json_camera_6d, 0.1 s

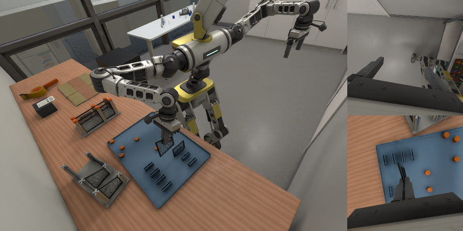R -39 112 713, -11 85 51, -71 -42 56, 2. L 659 -356 917, 13 70 70, -80 49 -34, 110. Base. Camera 1551, -13 -70 -70
{"right": {"position": [-0.039, 0.112, 0.713], "rotation": [-0.698, 0.298, -0.651, -0.708, -0.425, 0.565], "gripper": 0.002}, "left": {"position": [0.659, -0.356, 0.917], "rotation": [0.584, 0.514, -0.628, -0.800, 0.494, -0.340], "gripper": 0.110}, "base": [0.000, 0.000, 0.000]}

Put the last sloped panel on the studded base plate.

{"right": {"position": [-0.093, 0.110, 0.707], "rotation": [-0.679, 0.309, -0.666, -0.727, -0.409, 0.552], "gripper": 0.000}, "left": {"position": [0.659, -0.356, 0.917], "rotation": [0.584, 0.514, -0.628, -0.800, 0.494, -0.340], "gripper": 0.110}, "base": [0.000, 0.000, 0.000]}
